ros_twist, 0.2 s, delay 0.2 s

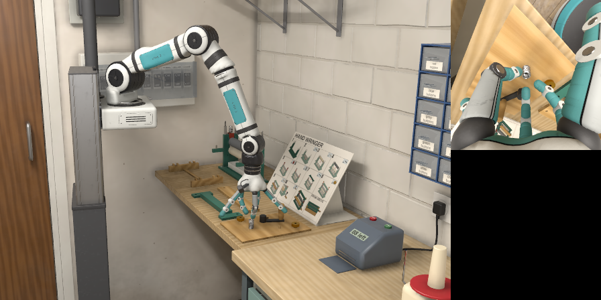R 467 -335 911, 0 0 -100, 9 100 0, 32, tips 0 -24 147, 112 -36 129, 14 19 147, -14 19 147, -113 -37 129. Base. Camera -76 -2045 1598, 24 94 -25, 97 -25 1

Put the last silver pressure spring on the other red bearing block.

twist: {linear: {x: 0.003, y: 0.011, z: -0.005}, angular: {x: 0.00, y: 0.00, z: 0.00}}
gripper: {position: 0.032}
thumb: {thumb_x: 0.000, thumb_y: 0.000, thumb_z: 0.000}
index: {index_x: 0.000, index_y: 0.000, index_z: 0.000}
middle: {middle_x: 0.000, middle_y: 0.000, middle_z: 0.000}
ring: {ring_x: 0.000, ring_y: 0.000, ring_z: 0.000}
little: {little_x: 0.000, little_y: 0.000, little_z: 0.000}
cmd_vel: {linear: {x: 0.000, y: 0.000}, angular: {z: 0.00}}
